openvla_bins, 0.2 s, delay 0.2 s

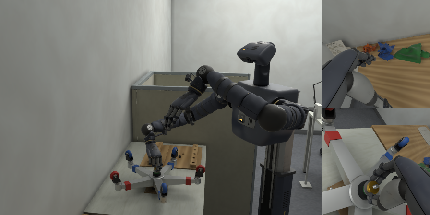R -25 339 1792, 0 97 25, 39 23 -89, 26, tips 15 26 124, 24 66 126, 7 66 126, -10 40 66, -22 40 59. L 72 68 1265, 0 97 26, 90 -11 42, 96, tips 15 12 123, 21 -106 124, 4 -106 125, -13 -107 122, -28 -104 102. Base. Camera 1672, 0 -97 -26

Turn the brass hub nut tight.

128 128 128 128 128 128 21 129 139 126 127 127 127 127 125 126 128 128 126 127 128 127 128 128 128 128 128 128 255 128 128 128 128 128 128 128 128 128 128 128 128 128 128 128 128 128 128
